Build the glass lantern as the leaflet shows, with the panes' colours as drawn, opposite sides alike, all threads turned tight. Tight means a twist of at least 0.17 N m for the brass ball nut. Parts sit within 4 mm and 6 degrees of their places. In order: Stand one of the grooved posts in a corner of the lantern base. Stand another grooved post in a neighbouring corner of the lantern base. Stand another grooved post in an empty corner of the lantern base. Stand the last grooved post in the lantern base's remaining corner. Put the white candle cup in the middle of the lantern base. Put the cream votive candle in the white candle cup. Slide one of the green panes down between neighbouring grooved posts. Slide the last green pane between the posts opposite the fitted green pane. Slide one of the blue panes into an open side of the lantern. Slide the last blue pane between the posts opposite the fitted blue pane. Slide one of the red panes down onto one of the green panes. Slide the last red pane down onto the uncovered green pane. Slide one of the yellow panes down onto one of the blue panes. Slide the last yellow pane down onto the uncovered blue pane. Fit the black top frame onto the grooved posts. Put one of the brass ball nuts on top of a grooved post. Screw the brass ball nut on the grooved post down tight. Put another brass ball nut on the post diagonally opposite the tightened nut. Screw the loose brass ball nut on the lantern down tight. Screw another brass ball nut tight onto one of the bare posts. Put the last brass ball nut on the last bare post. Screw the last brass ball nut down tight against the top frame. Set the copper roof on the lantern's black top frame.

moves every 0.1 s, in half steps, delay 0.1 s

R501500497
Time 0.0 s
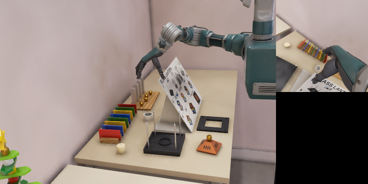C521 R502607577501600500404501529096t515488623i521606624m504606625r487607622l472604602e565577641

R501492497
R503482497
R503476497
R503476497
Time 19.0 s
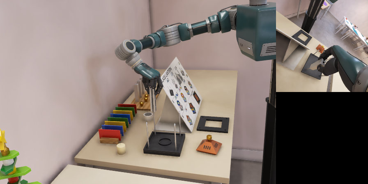C521 R504619560501600503594500466017t515529624i524561626m506563625r490543556l478542551e532570623

R502538498
R502562498e503520488
R502576498
R502584500
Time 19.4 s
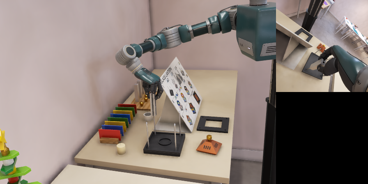C521 R504627560502600503594499466017t515529624i524561626m506563625r490543556l478542551e533573622

R504584500
R504568500
R504548500
R504524500
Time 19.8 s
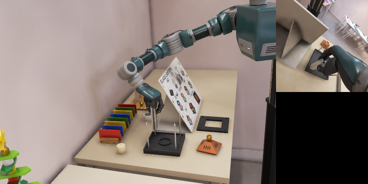C521 R504645560502600503594499466018t515529624i524561626m506562625r490543556l478542551e535582619

hold
hold
R504502496498500498500
R504506494496502496500
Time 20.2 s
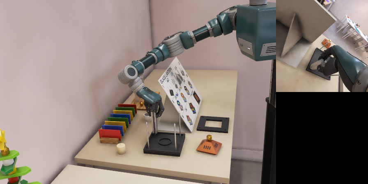C521 R504647560502600502594499467018t515529624i524561626m506562625r490543556l478542551e535582618

R504512494496502498500
R504512496
R504508498504498502500
R502504500508498504500
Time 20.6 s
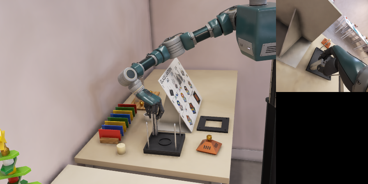C521 R504650560503600501594498466018t515529624i524561626m506562625r490543556l478542551e536584617

R502502500
R502502498500500500500
hold
hold
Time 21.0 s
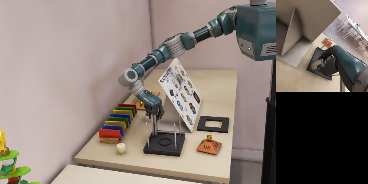C521 R504650560502600503594499466017t515529624i524561626m506562625r490543556l478542551e536584616

hold
R504502498t500507499i499496499m500498499
Rt500499500i500499500m500499500
Ri500501500m500501500
R502502500t500499500i500502500m500502500
Rt500499500i500503500m500503500
Rt500498500i500503500m500503500
